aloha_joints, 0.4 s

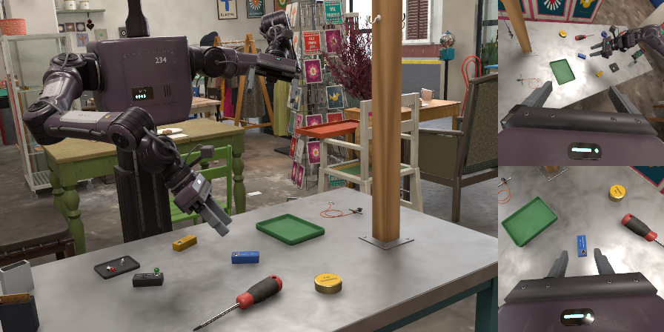R joints 68 25 -67 60 -57 -4 -124, 686 -56 948, 34 51 -79, 83 -55 0, 50. L joints -2 81 33 133 -69 14 -61, 447 232 1188, 54 -51 -66, -44 -85 29, 110. Torso joints 771. Camera 1601 -486 1337, -85 47 -25, 49 87 -7
[-0.036, 1.416, 0.579, 2.328, -1.211, 0.237, -1.063, 1.00, 1.195, 0.436, -1.175, 1.039, -0.998, -0.069, -2.166, 0.45, 0.771]

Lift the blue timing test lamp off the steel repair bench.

[-0.036, 1.416, 0.579, 2.329, -1.211, 0.237, -1.063, 1.00, 1.164, 0.358, -1.218, 0.910, -0.916, -0.046, -2.223, 0.45, 0.771]
